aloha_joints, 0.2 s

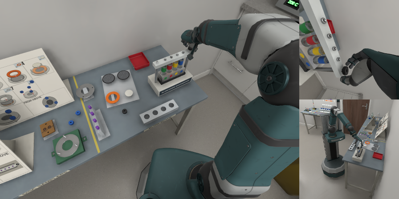R joints -14 12 108 10 -45, 636 132 1012, 43 -33 -84, 66 75 5, 37, tips 15 21 125, 24 73 126, 6 73 125. Torso joints 525. Base. Camera 7 190 1462, 51 13 -85, 25 -97 0
[-0.247, 0.209, 1.878, 0.182, -0.777, 0.39, 0.015, 0.021, 0.125, 0.024, 0.073, 0.126, 0.006, 0.073, 0.125, 0.525, 0.000, 0.000, 0.000]

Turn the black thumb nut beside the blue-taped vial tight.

[-0.248, 0.209, 1.877, 0.183, -0.777, 0.38, 0.015, 0.021, 0.125, 0.024, 0.073, 0.126, 0.006, 0.072, 0.125, 0.525, 0.000, 0.000, 0.001]
